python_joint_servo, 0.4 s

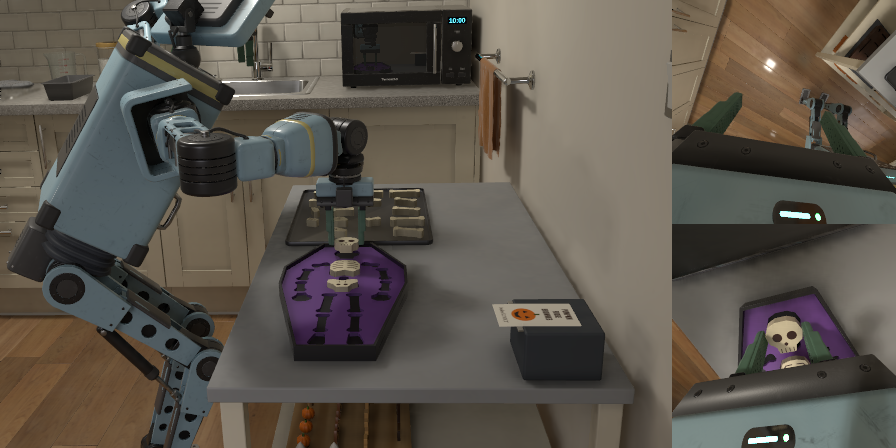R joints 134 93 -101 122 -91 90 -39, 372 -465 51, -1 0 -100, 93 -37 0, 49. L joints 37 120 20 104 126 -103 23, 376 441 322, 0 0 -100, 0 -100 0, 110. Torso joints 311. Base. Camera -89 -1840 555, 29 91 -31, 95 -31 -3
right.servo_j([2.332, 1.630, -1.759, 2.134, -1.586, 1.576, -0.682])
right.gripper.move(0.049)
left.servo_j([0.653, 2.100, 0.351, 1.821, 2.206, -1.799, 0.404])
left.gripper.move(0.110)
torso.move(0.311)
base.move(0.000, 0.000, 0.000)

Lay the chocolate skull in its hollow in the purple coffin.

right.servo_j([2.302, 1.623, -1.777, 2.131, -1.610, 1.533, -0.671])
right.gripper.move(0.045)
